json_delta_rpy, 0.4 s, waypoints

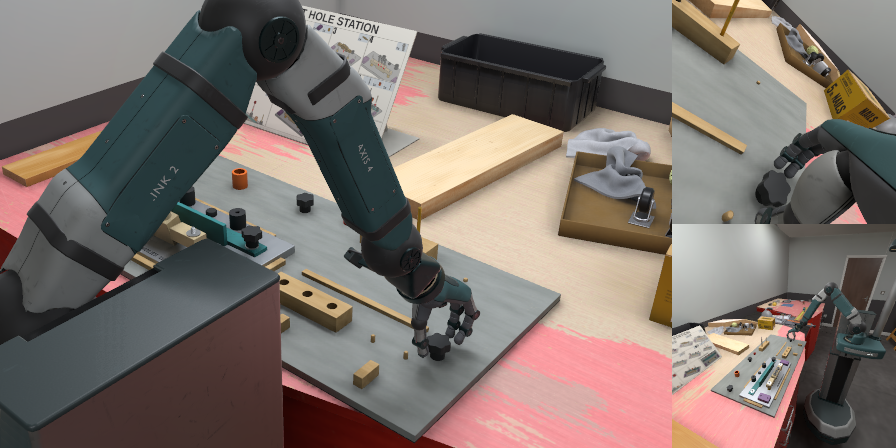R -59 -528 44, 0 0 -100, -25 -97 0, 45, tips 15 17 124, 24 77 126, 6 77 125. Base. Camera -537 294 779, 55 -67 -50, -77 -64 1

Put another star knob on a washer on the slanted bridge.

{"arm": {"position": {"x": 0.2, "y": 0.3, "z": 0.3}, "rotation": {"roll": 0.0, "pitch": 0.1, "yaw": -0.1}, "grip": 0.30, "thumb": {"thumb_x": 0.6, "thumb_y": 7.5, "thumb_z": 0.0}, "index": {"index_x": 0.0, "index_y": -11.8, "index_z": 0.0}, "middle": {"middle_x": 0.0, "middle_y": -9.0, "middle_z": 0.0}}}
